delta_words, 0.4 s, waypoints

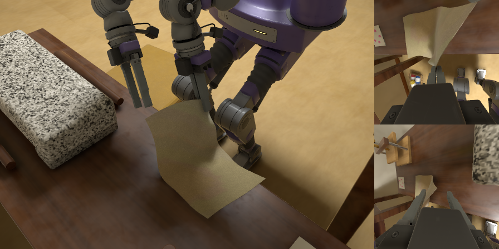R -105 528 596, 27 78 -56, -48 62 63, 55. L 43 547 606, 24 94 -24, -67 35 66, 2. Camera 657, 0 71 70, 100 0 0

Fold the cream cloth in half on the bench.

R right 17 down 33 near 21 close 6 L right 0 tipaway 0 close 1
